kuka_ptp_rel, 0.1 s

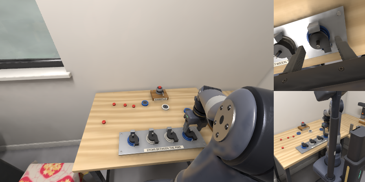R joints 31 9 106 0 66 -32, 331 -165 75, -1 0 -100, 1 -100 0, 66. Torso joints 366. Base. Camera 26 146 584, 78 -7 -62, -9 -100 0

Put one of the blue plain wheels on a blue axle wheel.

PTP_REL {A1 -0.31, A2 1.86, A3 -3.39, A4 0.00, A5 1.52, A6 0.30}
